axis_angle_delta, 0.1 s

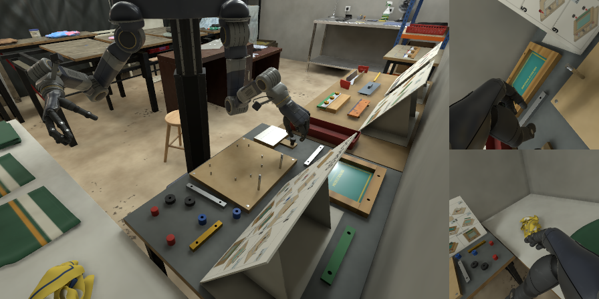R 481 -302 221, 20 74 -64, 97 -26 0, 96, tips 15 -12 123, 21 106 124, 4 106 125, -13 107 122, -28 104 102. L 413 408 95, -10 27 -96, -82 -56 -7, 17, tips 15 -23 123, 16 -67 124, 6 -44 73, -10 -40 65, -21 -39 59. Base. Camera 1129 81 561, -82 6 -58, 8 100 -1

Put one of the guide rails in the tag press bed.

right position: 0.0 0.0 0.0
left position: 0.6 4.2 -1.9; rotation: 0.47 0.63 0.62 9.7; gripper: 2.4; thumb: 0.0 0.5 0.1; index: 0.0 -0.8 0.1; middle: 0.0 0.0 0.2; ring: 0.0 0.0 0.1; little: 0.0 0.0 0.1
base: 0.0 0.0 0.0
